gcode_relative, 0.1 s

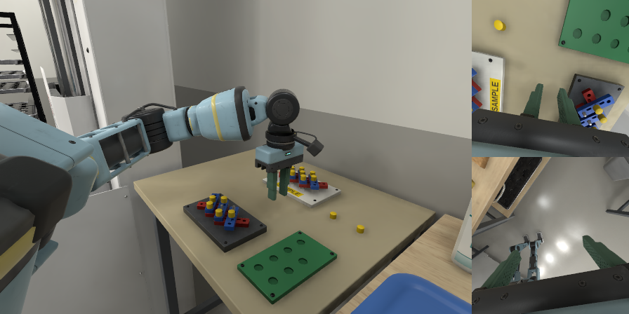R 415 -379 296, 0 0 -100, 0 -100 0, 110. L 418 559 76, -1 -1 -100, -81 -58 1, 27. Base. Camera 317 -4 388, 0 93 -36, 100 -1 -2

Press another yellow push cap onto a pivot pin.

T2 G91 G1 X26.0 Y0.3 Z0.3
